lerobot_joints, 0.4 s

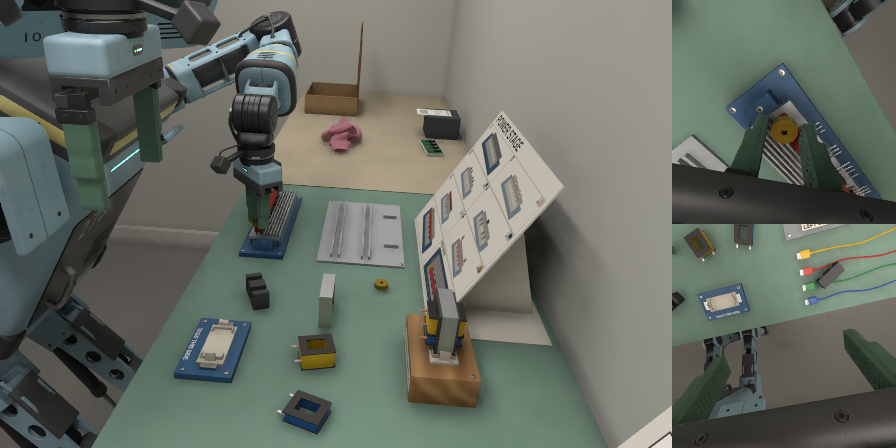R joints 34 126 30 106 -44 107 -149, 339 -382 343, 0 0 -100, 0 -100 0, 110. L joints 148 32 -110 132 -76 72 133, 356 112 63, 1 0 -100, -64 77 -1, 31. Torso joints 362. Base. Camera 557 -830 523, -5 90 -44, 100 7 5
{"right_j1.pos": 34.3, "right_j2.pos": 125.6, "right_j3.pos": 30.1, "right_j4.pos": 105.6, "right_j5.pos": -44.3, "right_j6.pos": 107.1, "right_j7.pos": -148.5, "right_grip.pos": 100, "left_j1.pos": 147.9, "left_j2.pos": 32.3, "left_j3.pos": -110.4, "left_j4.pos": 131.8, "left_j5.pos": -75.8, "left_j6.pos": 71.6, "left_j7.pos": 133.0, "left_grip.pos": 28, "t1.pos": 362.4, "forward.pos": 0.0, "left.pos": 0.0, "turn_left.pos": 0.0}

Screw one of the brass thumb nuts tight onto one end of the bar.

{"right_j1.pos": 34.2, "right_j2.pos": 125.5, "right_j3.pos": 30.0, "right_j4.pos": 105.7, "right_j5.pos": -44.3, "right_j6.pos": 107.0, "right_j7.pos": -148.5, "right_grip.pos": 100, "left_j1.pos": 145.7, "left_j2.pos": 33.0, "left_j3.pos": -108.5, "left_j4.pos": 131.9, "left_j5.pos": -76.9, "left_j6.pos": 73.3, "left_j7.pos": 109.2, "left_grip.pos": 15, "t1.pos": 363.3, "forward.pos": 0.0, "left.pos": 0.0, "turn_left.pos": 0.0}
